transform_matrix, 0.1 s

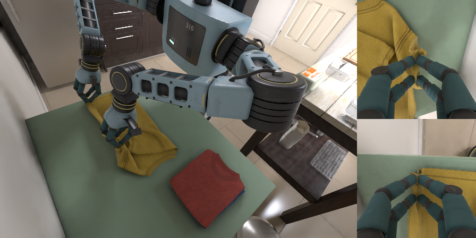R 473 -138 50, 32 0 -95, -95 0 -32, 0, tips 19 -6 132, 19 9 131, -19 9 132, -19 -7 133. L 478 153 113, 28 0 -96, 96 -2 28, 0, tips 19 6 131, 19 -8 131, -19 -9 131, -19 7 132. Base. Camera 568 471 596, -49 -43 -76, -77 62 14
right matrix: 0.001 -0.948 0.319 0.473 -1.000 -0.001 0.000 -0.138 0.000 -0.319 -0.948 0.050; gripper: 0.000; thumb: 0.019 -0.006 0.132; index: 0.019 0.009 0.131; middle: -0.019 0.009 0.132; ring: -0.019 -0.007 0.133
left matrix: 0.020 0.960 0.279 0.478 1.000 -0.020 -0.003 0.153 0.003 0.279 -0.960 0.113; gripper: 0.000; thumb: 0.019 0.006 0.131; index: 0.019 -0.008 0.131; middle: -0.019 -0.009 0.131; ring: -0.019 0.007 0.132
base: 0.000 0.000 0.000

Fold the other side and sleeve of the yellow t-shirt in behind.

right matrix: 0.001 -0.933 0.360 0.466 -1.000 -0.003 -0.006 -0.140 0.007 -0.360 -0.933 0.055; thumb: 0.019 0.021 0.114; index: 0.019 -0.031 0.103; middle: -0.019 -0.031 0.103; ring: -0.019 0.033 0.101
left matrix: -0.042 0.950 0.311 0.458 0.999 0.038 0.017 0.154 0.004 0.311 -0.950 0.115; thumb: 0.019 -0.021 0.114; index: 0.019 0.030 0.103; middle: -0.019 0.028 0.104; ring: -0.019 -0.032 0.102
